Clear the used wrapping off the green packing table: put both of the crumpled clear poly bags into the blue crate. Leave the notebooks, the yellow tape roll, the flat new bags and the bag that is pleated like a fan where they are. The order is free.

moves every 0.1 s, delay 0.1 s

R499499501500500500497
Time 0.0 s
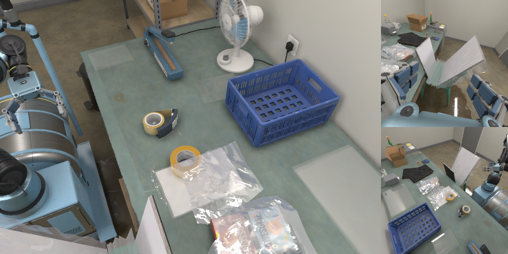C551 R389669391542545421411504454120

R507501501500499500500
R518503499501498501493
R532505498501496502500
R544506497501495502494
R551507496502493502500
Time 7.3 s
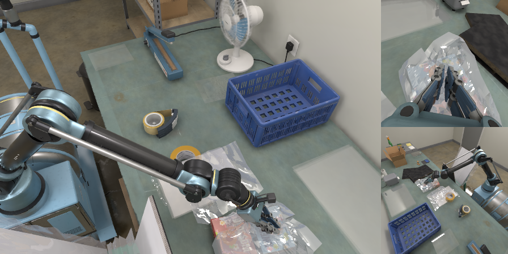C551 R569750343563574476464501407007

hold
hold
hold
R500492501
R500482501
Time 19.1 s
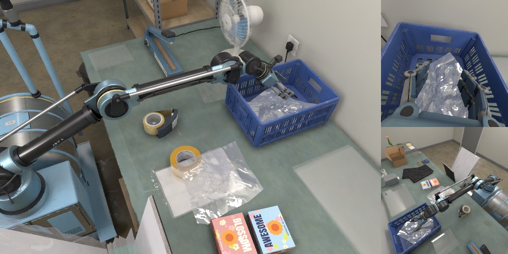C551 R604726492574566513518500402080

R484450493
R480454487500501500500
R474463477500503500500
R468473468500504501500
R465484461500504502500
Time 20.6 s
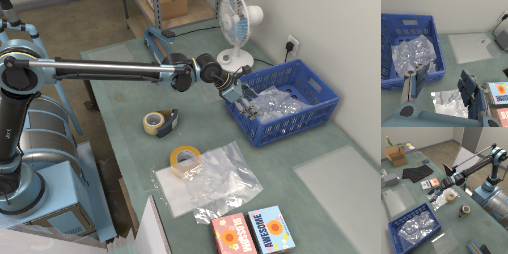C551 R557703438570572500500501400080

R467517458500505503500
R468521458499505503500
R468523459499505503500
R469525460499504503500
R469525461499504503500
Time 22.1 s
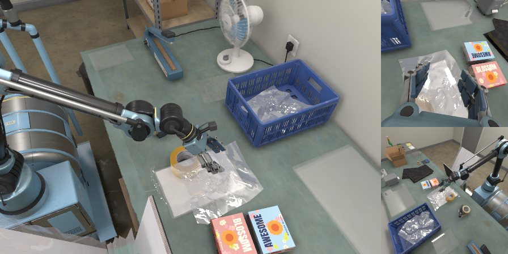C551 R525726396563577490485500401080

R506524500
R509534500
R510540500
R509541500
R508538499
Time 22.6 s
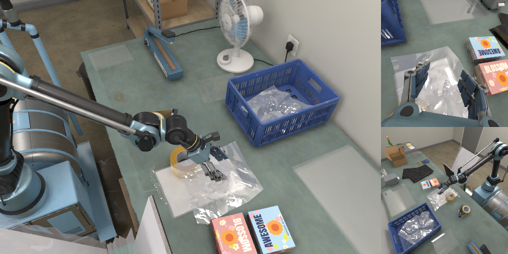C551 R530744396563577490485500401080

R505532500
R503526500
R501521501
R500516501
R499509501
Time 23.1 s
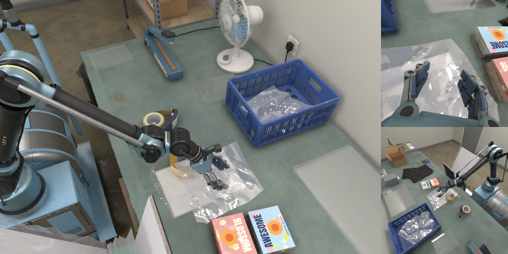C551 R532757396563577490485500401080

R499502501500500500490
R500500501500500500490
R500500501500500500490
R500500501500500500490
R499499501500500500490
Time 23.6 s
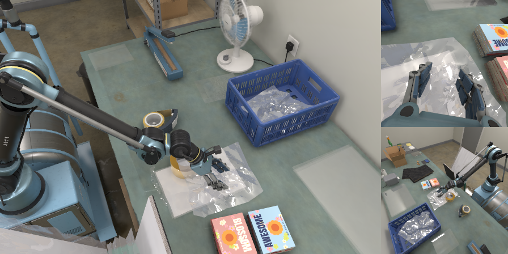C551 R531759396563577490485500401067

R500499501500500500490
R500499501500500500490
R500500501500500500490
R499499501500500500490
R499499501500500500490
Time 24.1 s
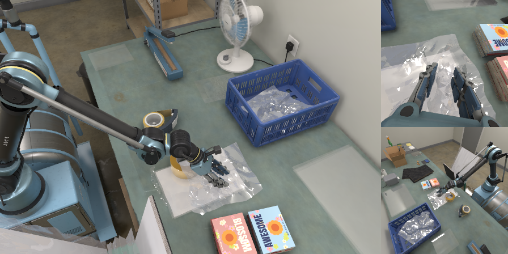C551 R531759396563577490485500401041

R500499501500500500490
R500500501500500500490
R500499501500500500490
R499499501500500500490
R500499501500500500490
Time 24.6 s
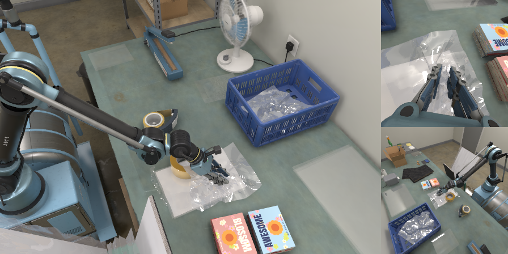C551 R531759396563577490485500401018

R500499501499500500492
R500499501499500500494
hold
hold
hold
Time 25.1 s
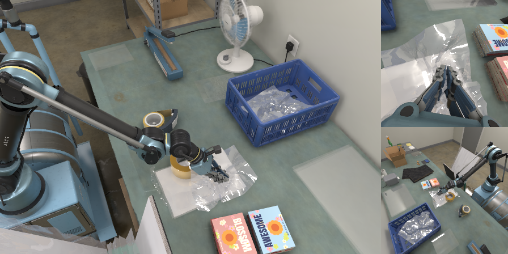C551 R531759396563577490485500401003

R500498500
R500491500
R499482501
R499473501
R499468501
R500463501
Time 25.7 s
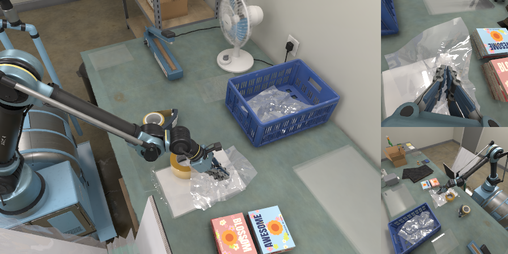C551 R531751396563577490485500401002

R500459501
R500458501
R500460501
R500468501
R500477501
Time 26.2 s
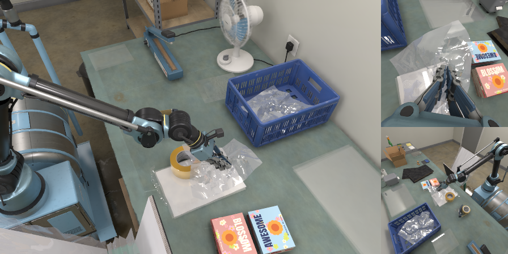C551 R531733396563577490485500401002

R500487501
hold
hold
hold
hold
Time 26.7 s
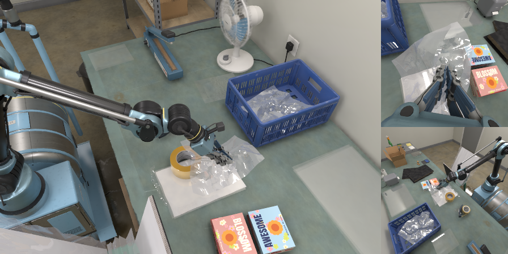C551 R531726396563577490485500401002

hold
hold
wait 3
R500497502
R501487503
R502474504
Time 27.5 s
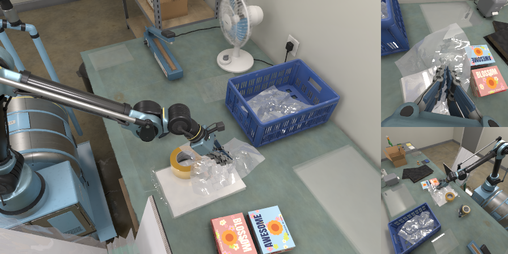C551 R532726396563577490485500401002

R503460505
R504450507500499500500
R505445508
R506444509500499499500
R509445513500499499500
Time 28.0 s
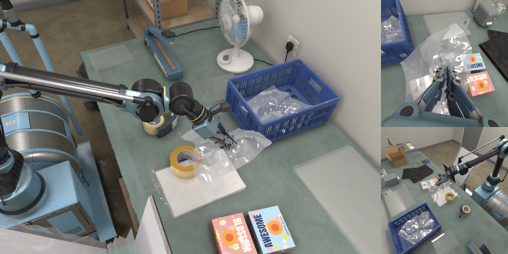C551 R534703398563577491486500401002

R513447518500498498500
R519453525500497496500
R524459531500497495500
R529467537500496494500
R533476542500496494500
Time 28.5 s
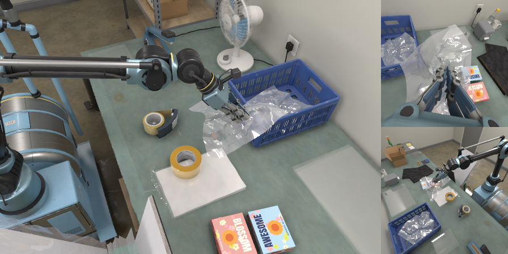C551 R542678410566575493489500401002

R536486544500496493500
R537493547500495492500
R537497547500495492500
R537499547500496492500
R536500547501496493500
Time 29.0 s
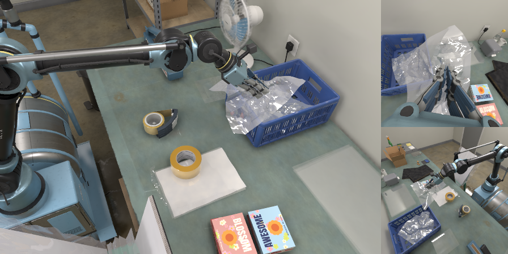C551 R561673432574567498497501400002

R536500547501495493500
R537500547500495492500
R537500547500495492500
R537500547500495492500
R537500547500495492500
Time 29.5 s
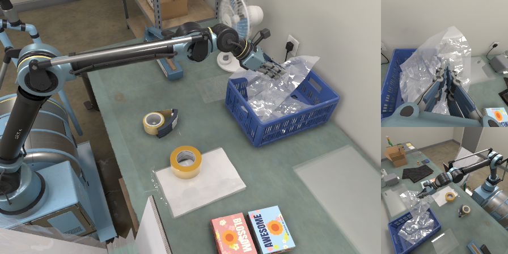C551 R579672455582557504505501400002

R537501547500496493500
R536503547501496493500
R535510545501495494500
R532519542500495496500
R526532535499496499500
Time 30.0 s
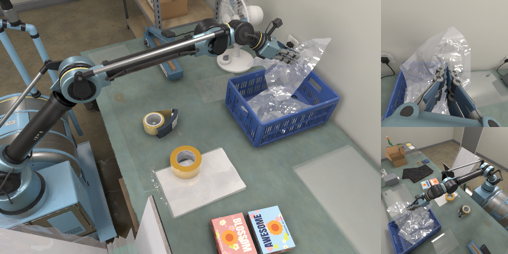C551 R598675477587549511512501401002

R519542526499497502500
R511549516499498505500
R505551509499499508500
R501552504499499509500
R500552502499499509500
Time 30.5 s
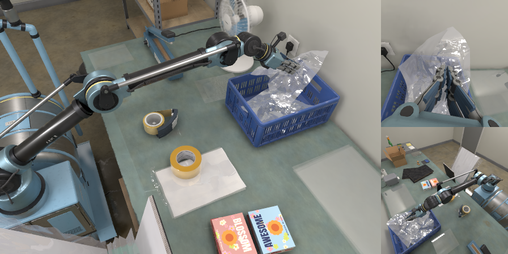C551 R605698487582556513516500401002

R499552501498499509500
R499552501498499510500
R499549500498500509500
R500545500499500508500
R499539501499500506500
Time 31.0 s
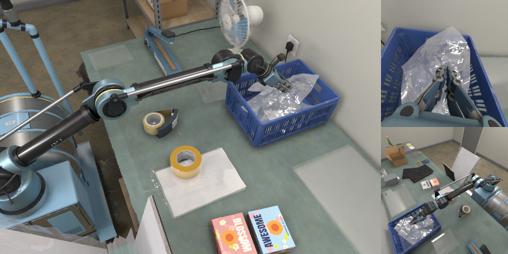C551 R605727487572568512517500401002

R500534500499500505500
R499527501499500504500
R500523500499500503500
R499513501
hold
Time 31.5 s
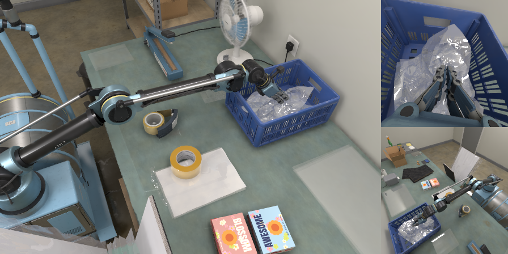C551 R605740487568572511517500401002

hold
hold
hold
R499499501500500500540
R499499501500500500540
R500499501500500500540
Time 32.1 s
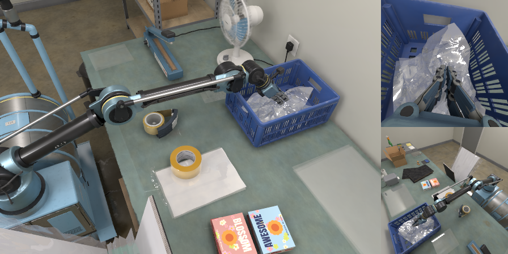C551 R605741487568573511517500401015

R500500500500500500540
R500500500500500500540
R499499501500500500526
hold
hold
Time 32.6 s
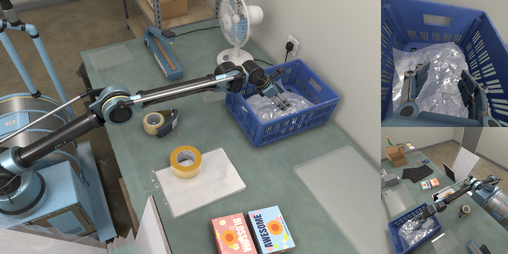C551 R605741487568573512517500401080

R500498500500500500505
R498490500
R495480500500500500509
R491468500
R490460499500500500511
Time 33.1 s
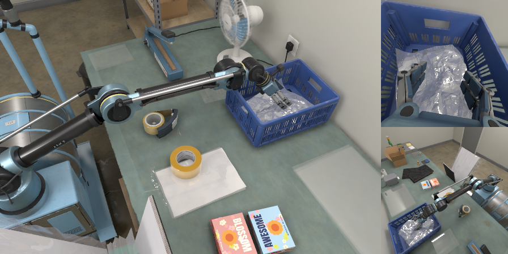C551 R604736486568573512517500401094

R488456499
R488455499500500500510
R485455499
R483456498500500499507
R478457498
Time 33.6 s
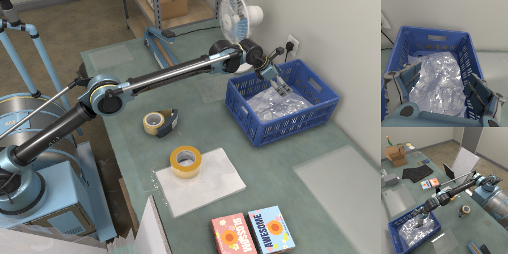C551 R597713485567573512517500401114

R474459497500500500503
R469462496
R465466495
R462470495
R463473495
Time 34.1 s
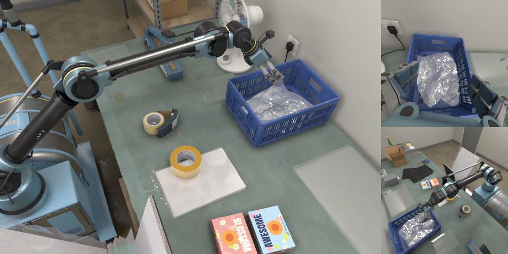C551 R582694483568573512517500401119

R469480496
R477486497
R488493499
hold
hold
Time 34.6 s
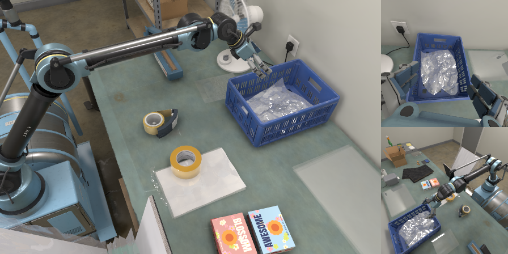C551 R570686481568573512517500401120

hold
hold
hold
hold
hold
